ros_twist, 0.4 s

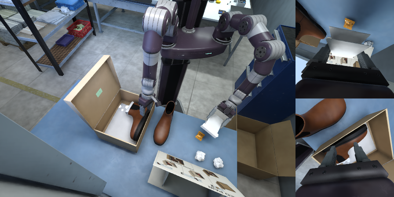R 382 -358 977, 16 -8 -98, 63 -76 16, 55. L 495 64 927, 39 -64 -66, 74 65 -19, 83. Base. Camera 834 -450 1727, -58 13 -80, 17 99 4

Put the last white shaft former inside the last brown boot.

right_twist: {linear: {x: -0.011, y: 0.124, z: 0.045}, angular: {x: -0.06, y: -0.36, z: 1.02}}
right_gripper: {position: 0.055}
left_twist: {linear: {x: -0.083, y: -0.034, z: 0.048}, angular: {x: -0.19, y: 0.04, z: -0.27}}
left_gripper: {position: 0.082}
cmd_vel: {linear: {x: 0.000, y: 0.000}, angular: {z: 0.000}}
